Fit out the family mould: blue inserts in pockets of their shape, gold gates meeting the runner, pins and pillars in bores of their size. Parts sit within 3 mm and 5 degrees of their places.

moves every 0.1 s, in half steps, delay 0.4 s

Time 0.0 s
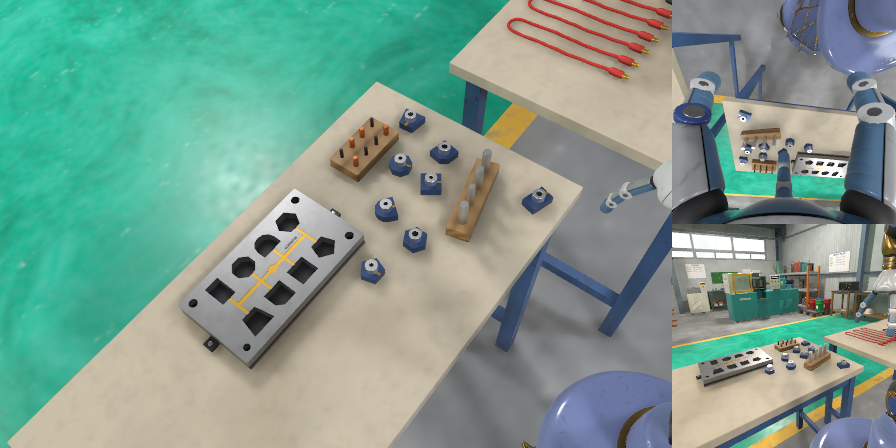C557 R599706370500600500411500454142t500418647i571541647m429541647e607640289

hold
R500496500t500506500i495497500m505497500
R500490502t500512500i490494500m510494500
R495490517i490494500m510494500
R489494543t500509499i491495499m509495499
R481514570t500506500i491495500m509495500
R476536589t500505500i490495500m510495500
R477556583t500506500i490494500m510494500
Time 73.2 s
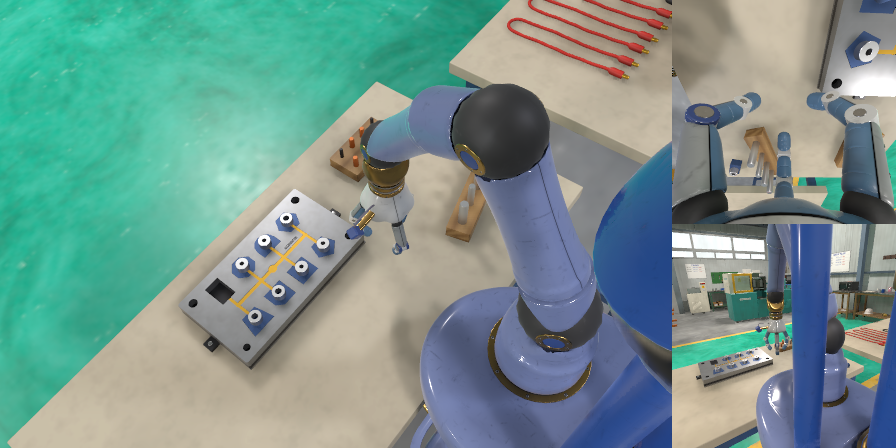C557 R503752405499600500461499592060t500462646i533519646m467519647e529630356

R633502558500466498500
R635506556500466498500
R633512556500466498500e518518562
R631530553500466498500
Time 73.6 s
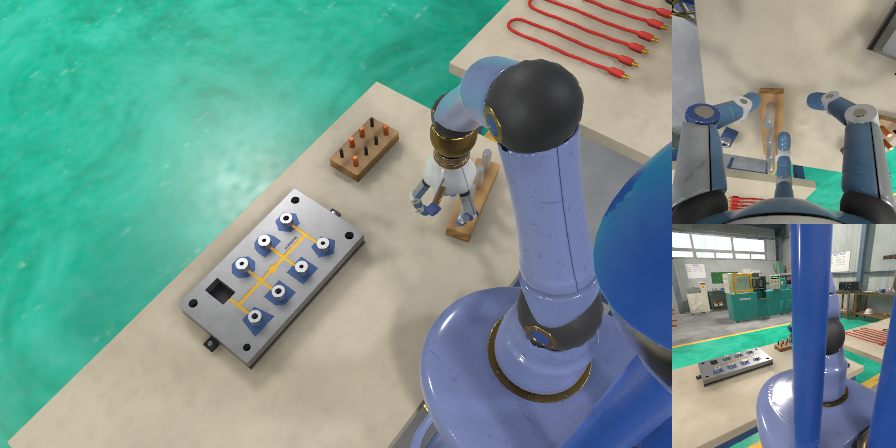C557 R531752417499600500439499579060t500462646i533519646m467519647e538629362

R622546548502468498500
R594554535502476498500
R561552522502484498500
R528538513
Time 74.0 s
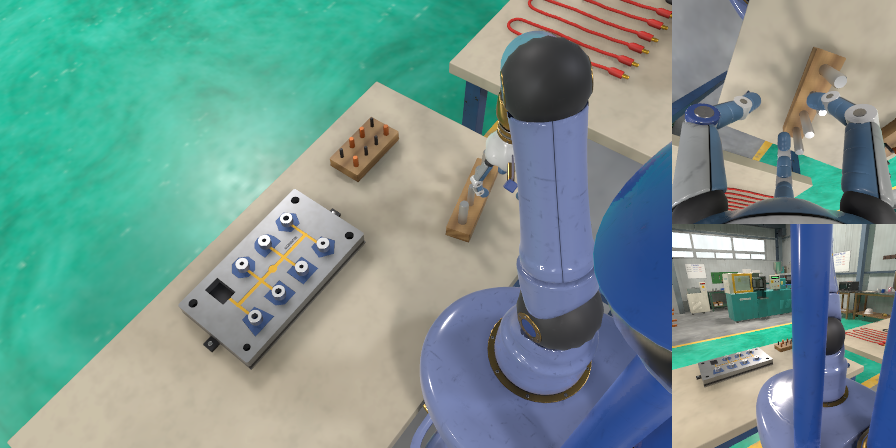C557 R559754429499600499421499561060t500462646i533519646m467519647e544632373

R509522506
R502508500500500498500
hold
hold
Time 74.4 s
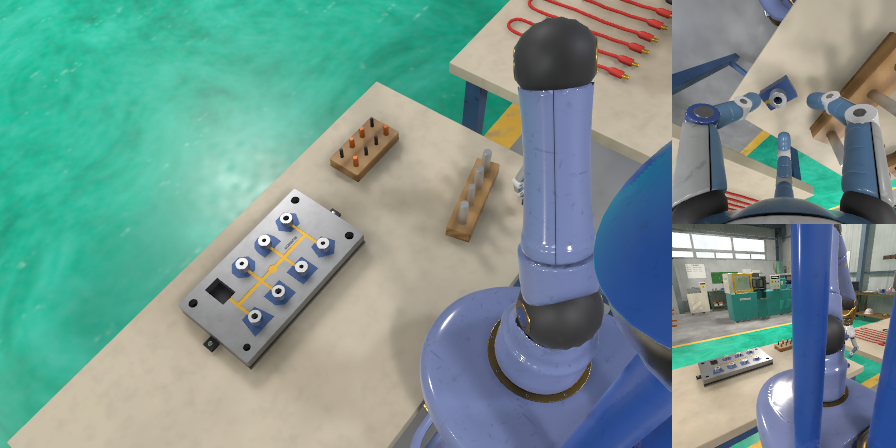C557 R576765435499600499412499548060t500462646i533519646m467519647e550639388

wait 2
R502512498t500505500i496498500m505497500
R505524497t500510500i491495500m510494500
R507528497t500511500i490494500m510494500
R505526497t500511500i491494500m510494500
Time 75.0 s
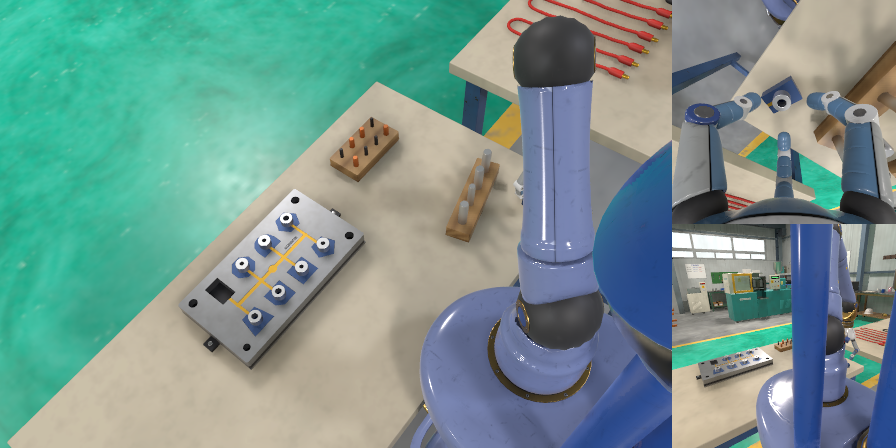C557 R577766435500600500412500548060t500462646i533519646m467519647e551640391

R502520498t500511500i490494500m510494500
R500512500m507496500
R500506500t500508497i489494496m511493495
Rt500501500i499500500m501499500
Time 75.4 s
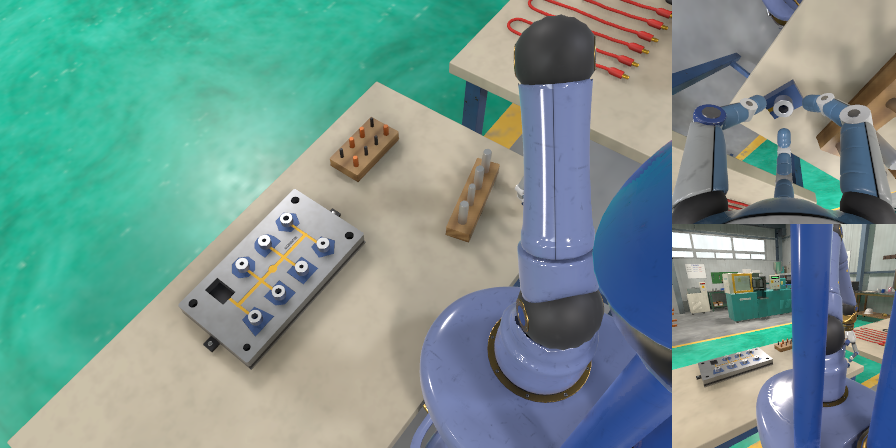C557 R577770435500600500412500548043t500470646i526515646m475515647e552642393

Rt500504498i494497497m507496497
R500498500t500517492i478488487m522488487
R500492500t500528483i465480473m535480472
R498478500t500531480i462479468m538479466
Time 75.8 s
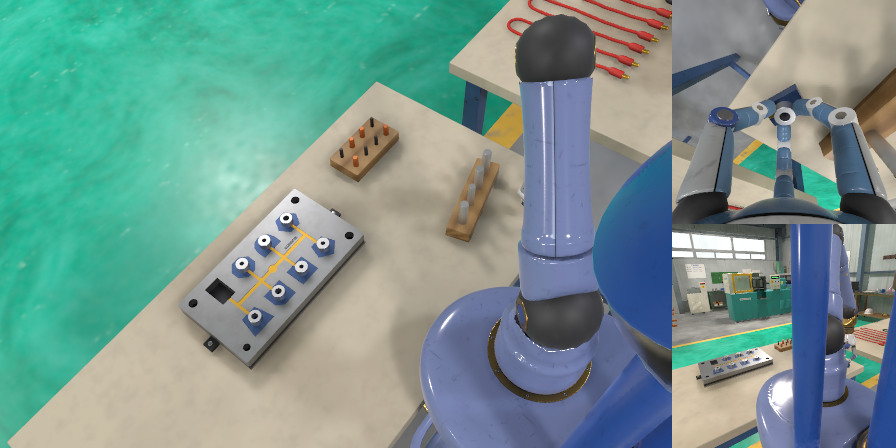C557 R578774435500600500412500548023t500481646i518510646m483510647e553644395

R490448496500502500500t500529481m538480466
R475420492500506500500
R440398482500514500500i464478468m539482467
R405396473500520500500t500527482i464477468m540483467
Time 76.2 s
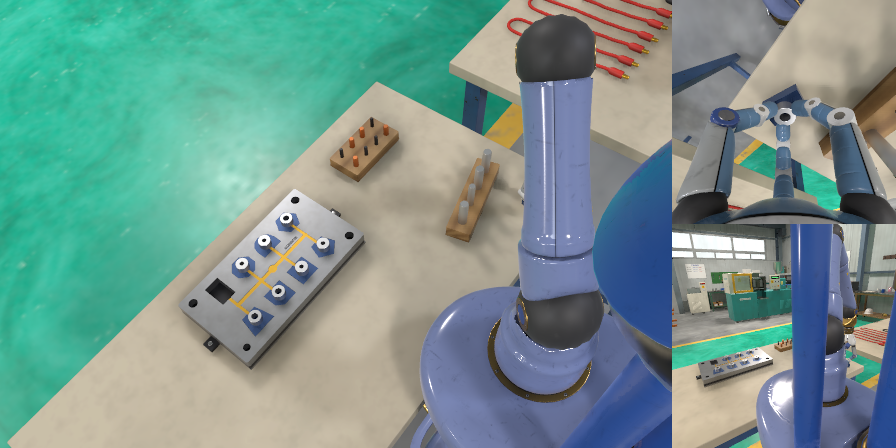C557 R578773435500600500412500548019t500484645i516509645m484508646e553644395

R380416465500526500500
R368442463498530500500
R363468460498530500500i464476468m540485467
R363488460498530500500
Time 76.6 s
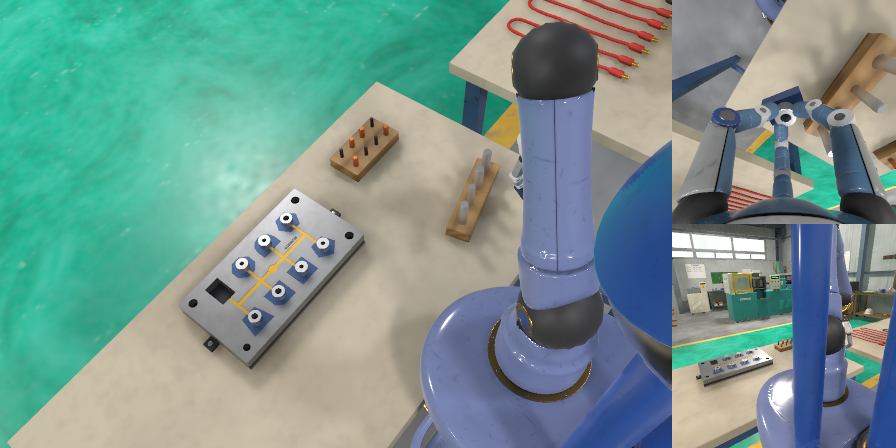C557 R569755432500600501416500554018t500485644i515511645m483505645e549635382

R363496460498532502500
R361498459500532502500i464476467m541485467
R361498459500530502500e454506483
R363500460500530502500
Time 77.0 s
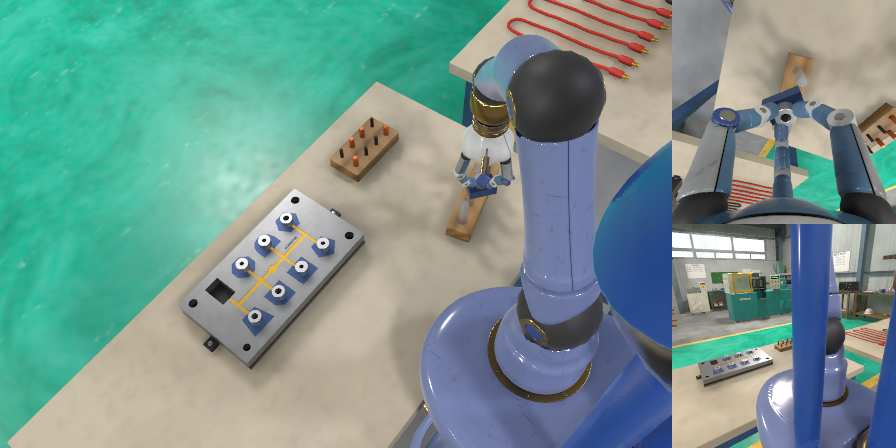C557 R541745425501600501429500570018t500485644i515510645m484506645e544628364

R361498459500530502500
R363498460500532502500t500526483m540485467
R361498459500532502500
R361498459500530502500
